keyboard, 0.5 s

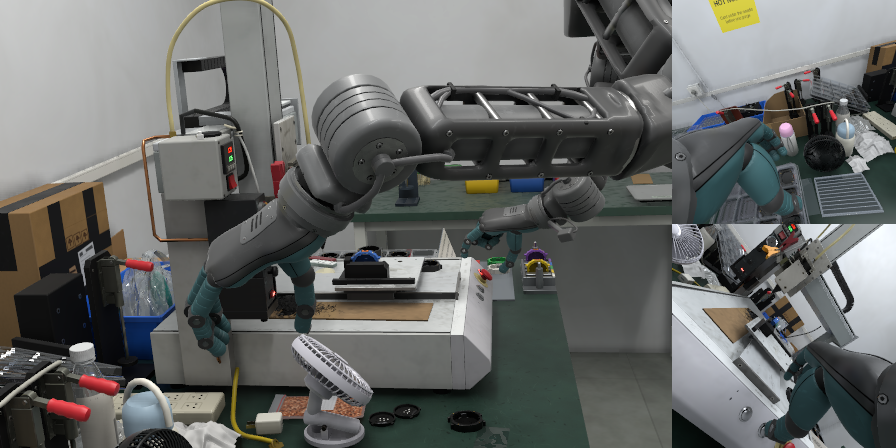R 256 457 1488, -30 87 40, -91 -39 17, 42, tips 15 8 124, 15 86 125, 6 43 74, -10 40 66. L -89 261 698, -1 94 33, 100 0 2, 60, tips 15 -9 125, 21 -84 125, 5 -84 125, -13 -85 122. Base. Camera 629, -2 24 97, 100 7 0

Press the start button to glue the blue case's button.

R> d45 f58 w27 k13 q3 j10
